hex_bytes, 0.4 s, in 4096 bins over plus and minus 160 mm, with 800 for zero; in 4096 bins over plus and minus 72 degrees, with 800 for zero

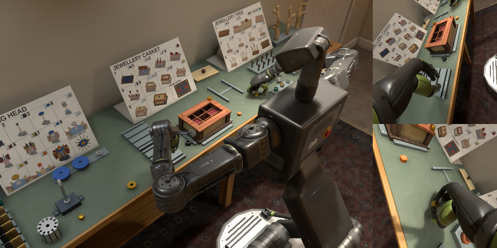R 360 1111 1463, 0 100 1, -99 -1 14, 7, tips 18 30 106, 18 62 108, 7 43 69, -10 40 61, -21 40 55. L -61 1000 973, 1 100 0, -13 0 -99, 13, tips 15 -33 124, 23 -61 125, 6 -61 126, -9 -40 66, -21 -39 59. Base. Camera 1125, -1 67 75, 100 1 0

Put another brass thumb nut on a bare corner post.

80E80E41480180C7ACFFF7FE7F980C8027EE8038008017C680280B7D97FB8147DE800800800800800800DC3800800800800800800800800800800800800800800800800800800
